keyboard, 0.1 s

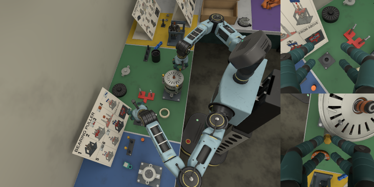R 153 1022 738, 0 100 8, -100 0 -7, 13, tips 19 -14 132, 19 15 132, -19 15 132, -19 -13 131. L -145 962 409, -39 74 54, 81 0 58, 47, tips 19 32 131, 19 -32 131, -19 -32 131, -19 32 131. Base. Camera 1198, -11 88 47, 99 12 0

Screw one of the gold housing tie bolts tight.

R> x2 thumb 0 -4 -1 middle 0 -1 -1 ring 0 2 -1
